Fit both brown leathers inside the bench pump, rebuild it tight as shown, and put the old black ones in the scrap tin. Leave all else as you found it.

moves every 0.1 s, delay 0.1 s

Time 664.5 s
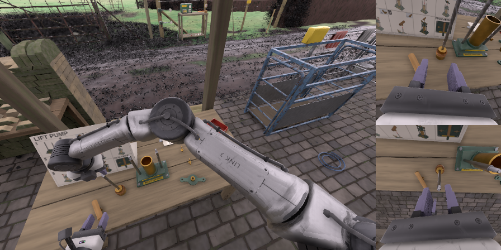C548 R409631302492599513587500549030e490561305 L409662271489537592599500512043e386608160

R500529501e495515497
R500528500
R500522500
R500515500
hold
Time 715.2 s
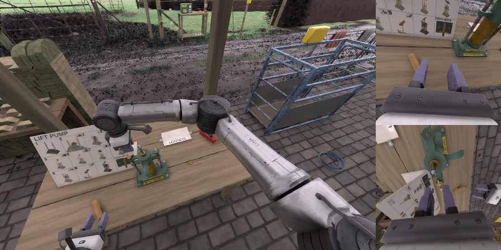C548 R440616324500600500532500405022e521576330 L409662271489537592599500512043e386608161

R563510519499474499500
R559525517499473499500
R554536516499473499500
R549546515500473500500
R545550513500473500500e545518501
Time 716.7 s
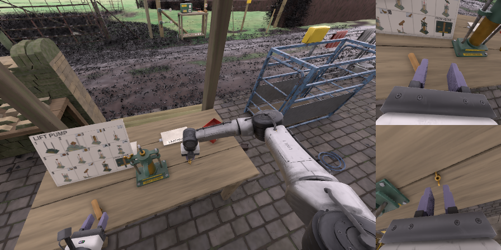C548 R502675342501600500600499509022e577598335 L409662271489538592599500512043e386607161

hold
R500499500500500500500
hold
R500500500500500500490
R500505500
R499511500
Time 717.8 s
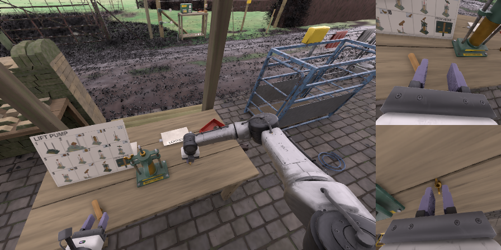C548 R501684342500600500599500511015e574602334 L409663271489537592599500512043e386608161

R500513500
R500509500
R500504500
hold
hold
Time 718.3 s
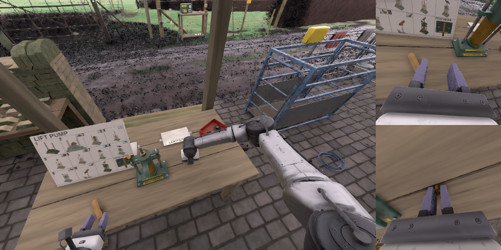C548 R501689342500600500599500511012e573604333 L409663271489537592599500512043e386608161

hold
R500501500500500500488
hold
hold
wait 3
R500497500
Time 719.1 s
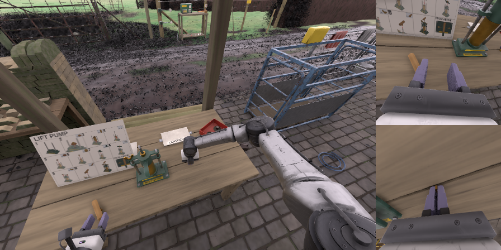C548 R501689343500600500599500511003e573604333 L409663271489537592599500512043e386608161

R500488500
R498475500500501500500
R494463499500503500500
R488454497500505500500
R480448494500507500500e493477507
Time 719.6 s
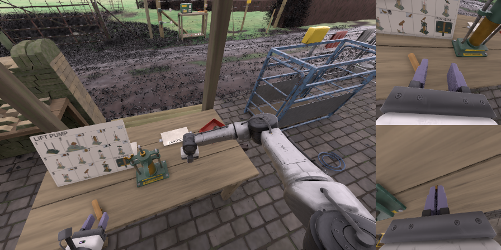C548 R500680342500600500600500509003e575601334 L409663271489537592599500512043e386608161

R474445492500508499500
R470445491499508499500
R468447491499507500500
R467448490500507500500
R466448490500508500500
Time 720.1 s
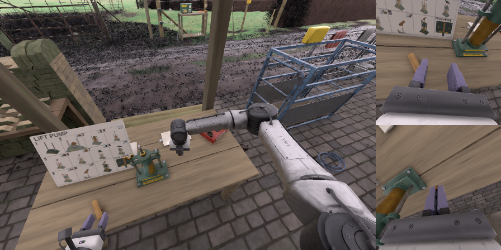C548 R487652338500600500600500496003e567590337 L409662271489537592599500512043e386607161

R465449490500508500500
R464451489500508500500e464479500
R463455489500507500500e462479498
R466464490500506500500e467481497
R474483492500505500500
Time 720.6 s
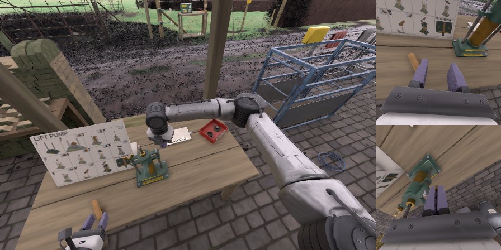C548 R469626333501600500598499482003e550580338 L409663271489537592599500512043e386608161

R484498495500503500500
R492506497
R497507499500501501500
hold
hold
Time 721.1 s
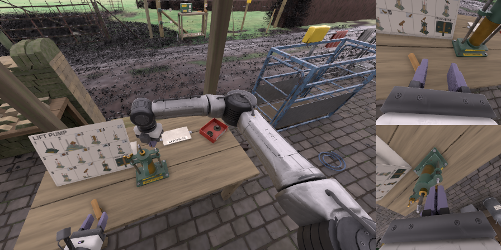C548 R461622330500600500597500477003e542577337 L409661271489537592599500512043e386607161

hold
R500501501
R500503501
R500505501
R500506500
R500506500500501500500
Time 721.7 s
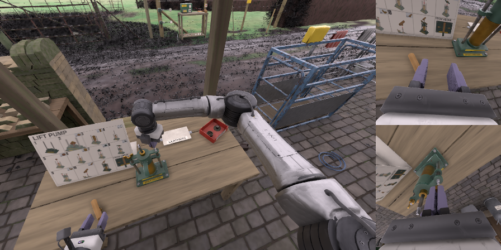C548 R461623331500600500597500477003e542578337 L409661271489537592599500512043e386607161

R500506500
R500506500
R500506500
R500506500
R500506500
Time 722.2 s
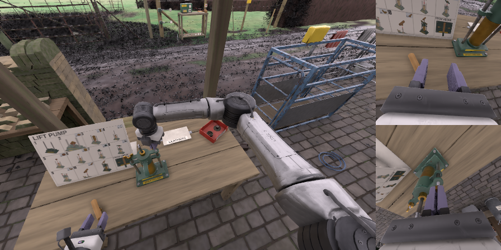C548 R461627331500600500597500476003e542580337 L409661271489537592599500512043e386607161

R500505500500502500500
R500504500500509500500
R500504500500516500500
R500504500500518500500
R500503500500518500500
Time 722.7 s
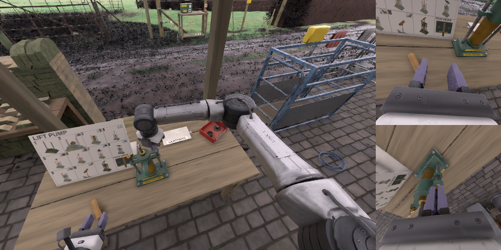C548 R461629331500600500594500465003e542581337 L409661271489537592599500512043e386607161

R500503500500518500500
R500504500500516499500
R500505500500509499500
R500505500
hold
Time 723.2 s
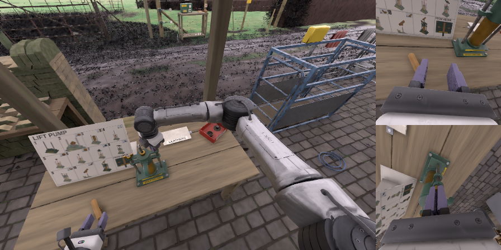C548 R461631331501600500580499441003e542583336 L409661271489537592599500512043e386607161

hold
R500501500500500500540
R500501500500500500540
R500501500500500500540
R500501500500500500540
R500501500500500500540
R500501501500500500539
hold
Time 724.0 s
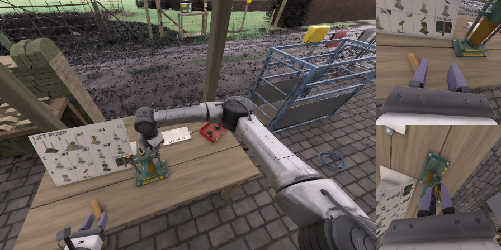C548 R461632330501600500580499440020e542583337 L409661271489537592599500512043e386607161

hold
hold
hold
hold
hold
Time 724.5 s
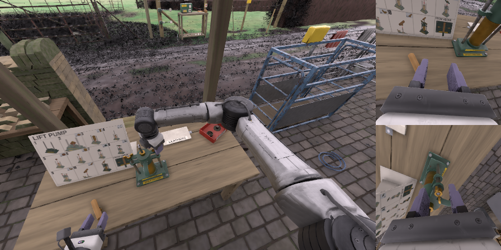C548 R461632331501600500580499440043e542583336 L409661271489537592599500512043e386607161

hold
hold
R504500503500498500500
R515500510500491500500e516496503
R527500514500484500500e526496505
R533500508500481500500e531497505
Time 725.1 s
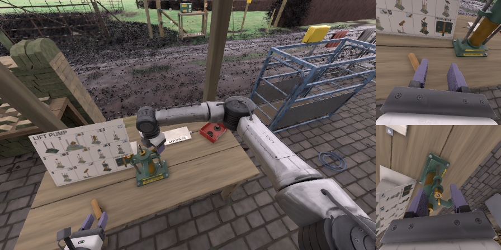C548 R465633333501600500585499447050e548583338 L409662271489537592599500512043e386607161

R528501495500480500500e528498504
R512499483500480500500
R498501475500483500500
R491500469500490500500
R487501470
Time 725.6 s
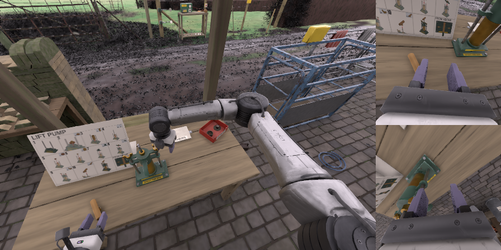C548 R472631327500600501597500477050e552581338 L409660271489537592599500512043e385606160

R477501485
R472500504
R483500521
R497500531
R507500537
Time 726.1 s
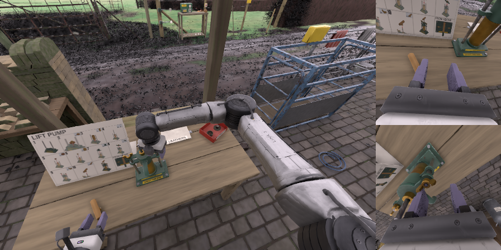C548 R463631326501600500598499479050e545581337 L409660271489538592599500512043e386606161

R514500533
R523500516
R527500496e526498503
R517501479e514498501
R503501469e500498500
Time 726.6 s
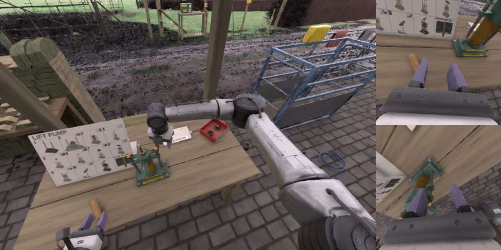C548 R473632334500600501598500478050e554582338 L409661271489537592599500512043e386606161

R493501464
R487500467
R477500485
R473500505
R484500522
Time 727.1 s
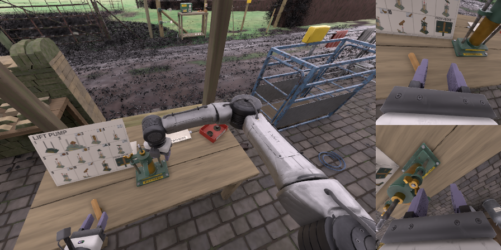C548 R466632322501600501598500478049e545582337 L409661271489538592599500512043e386607161

R497500531
R507500536
R513500533
R523500516500500500500
R527500496
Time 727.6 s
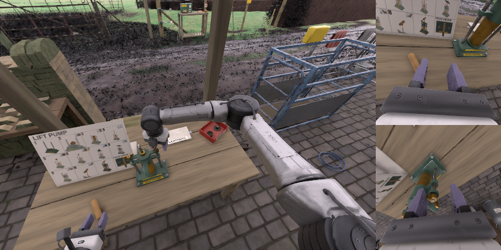C548 R466632335500600500598500478050e547582337 L409661271489537592599500512043e386607161

R518501479e516497502
R503501469
R493500464
R487500467
R477501485
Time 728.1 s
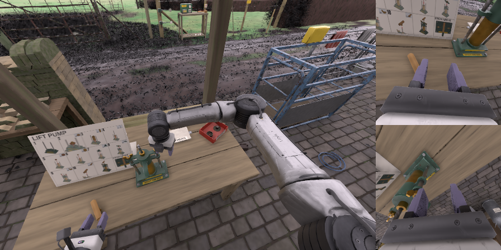C548 R472632326500600500598500478050e552582338 L409661271489537592599500512043e386607161

R473501505
R483500522
R497500531
R507500537
R514500533
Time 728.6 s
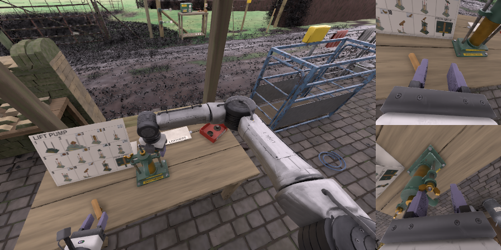C548 R464633330501600500598499479050e546583337 L409661270489538592599500512043e386606161

R523499516
R527500496e528495504
R517501479e516497502
R503501469e500499500
R493500464e490501499
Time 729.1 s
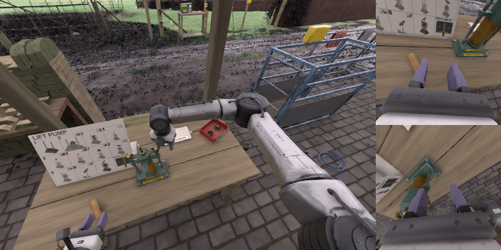C548 R473632331500600501598500478050e553582338 L409661271489537592599500512043e386606161

R487501468
R478501485
R473500504
R483500521
R493499527
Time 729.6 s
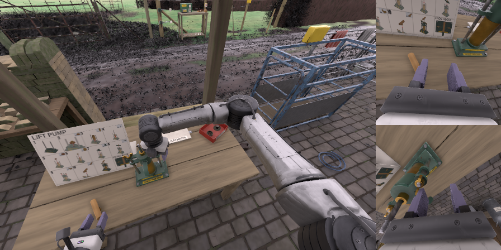C548 R465632323501600500598499478049e545582337 L409660271489537592599500512043e385606161

R495498522
R491496512
R492497504
R496499500
hold
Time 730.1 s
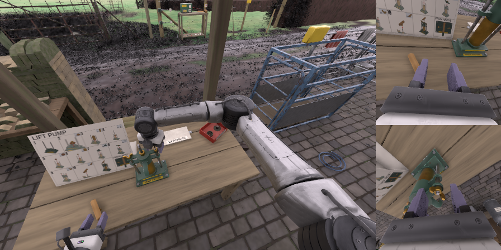C548 R461631331501600500598499478050e542582337 L409660271489537592599500512043e386606161

hold
R500500500500500500462
R500500500
hold
hold
